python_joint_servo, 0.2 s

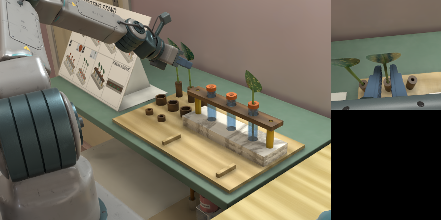R joints -74 68 -54 85 15 7 49, 679 381 141, 81 -4 -58, -4 -100 1, 13. Torso joints 568. Camera -136 -553 624, 55 70 -45, 77 -64 -7
arm.servo_j([-1.284, 1.195, -0.940, 1.492, 0.260, 0.115, 0.857])
arm.gripper.move(0.013)
torso.move(0.568)

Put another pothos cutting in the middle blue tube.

arm.servo_j([-1.267, 1.202, -0.935, 1.471, 0.261, 0.120, 0.856])
